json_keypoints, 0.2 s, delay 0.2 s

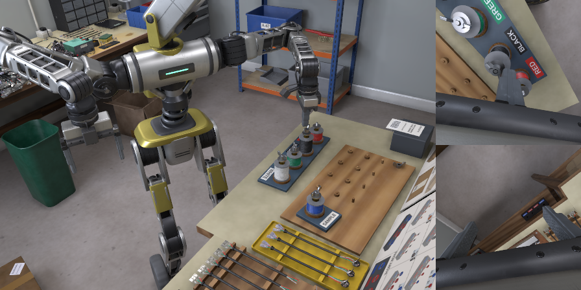R 352 -305 291, 0 0 -100, 0 100 0, 110. L 232 408 127, 0 -1 -100, -94 34 0, 0. Base. Camera 1229 -304 868, -77 29 -56, 39 92 -7
{"right": {"points": [351.7, -305.5, 411.2, 351.8, -370.5, 291.1, 351.8, -240.5, 291.2]}, "left": {"points": [232.3, 408.4, 246.7, 223.0, 411.0, 126.7, 241.8, 404.1, 126.7]}, "base": [0.0, 0.0, 0.000]}

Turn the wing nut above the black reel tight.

{"right": {"points": [352.1, -305.0, 411.1, 352.2, -370.0, 291.1, 352.2, -240.0, 291.1]}, "left": {"points": [271.9, 413.4, 245.8, 261.8, 414.9, 125.8, 281.4, 411.3, 125.8]}, "base": [0.1, 0.1, 0.000]}
